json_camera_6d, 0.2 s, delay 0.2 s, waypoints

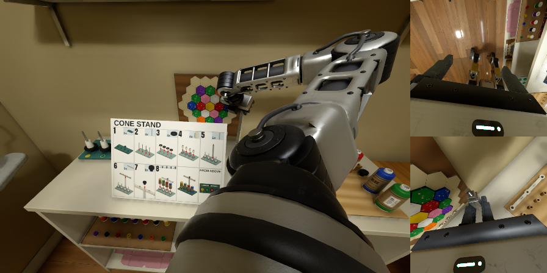R 160 -107 651, 44 26 86, 78 36 -51, 14. L -335 240 50, 0 81 58, 41 -53 74, 110. Base. Head -66 35. Camera 535, 0 -81 -58
{"right": {"position": [0.160, -0.107, 0.651], "rotation": [0.442, -0.896, 0.041, 0.780, 0.362, -0.510], "gripper": 0.014}, "left": {"position": [-0.335, 0.240, 0.050], "rotation": [-0.912, -0.238, 0.333, 0.410, -0.530, 0.743], "gripper": 0.110}, "base": [0.000, 0.000, 0.000], "head": [-1.149, 0.619]}

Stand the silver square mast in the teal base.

{"right": {"position": [0.161, -0.107, 0.650], "rotation": [0.445, -0.895, 0.035, 0.774, 0.366, -0.516], "gripper": 0.000}, "left": {"position": [-0.335, 0.240, 0.050], "rotation": [-0.912, -0.238, 0.334, 0.410, -0.530, 0.743], "gripper": 0.110}, "base": [0.122, 0.009, 0.143], "head": [-1.146, 0.619]}
